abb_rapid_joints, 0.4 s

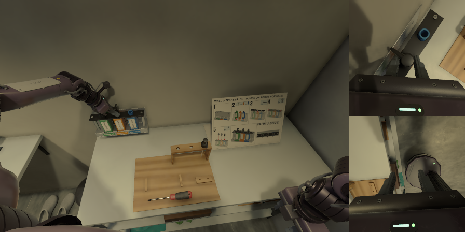R joints 94 72 -114 131 -74 -15 35, 325 -277 231, 2 -4 -100, -92 -38 0, 50. L joints 92 61 -124 62 -34 29 -113, 601 476 217, 38 -29 -88, -61 -79 0, 31. Torso joints 919. Base. Head 16 47. Camera 132 23 809, 65 19 -73, 28 -96 0
T_ROB_R: MoveAbsJ [93.7,72.0,-114.3,131.0,-74.4,-15.1,34.8], vmax, fine, tool0;
T_ROB_R: g_MoveTo 50.2;
T_ROB_L: MoveAbsJ [92.2,61.2,-124.3,61.5,-34.1,29.1,-113.0], vmax, fine, tool0;
T_ROB_L: g_MoveTo 31.2;
Set_torso [918.5];
Set_base [0.0,0.0,0.0];
Set_head [16.0,47.0];

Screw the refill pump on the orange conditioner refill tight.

T_ROB_L: MoveAbsJ [92.2,61.1,-124.3,61.6,-34.2,28.8,-112.9], vmax, fine, tool0;
T_ROB_L: g_MoveTo 46.2;
Set_base [0.0,0.1,0.0];
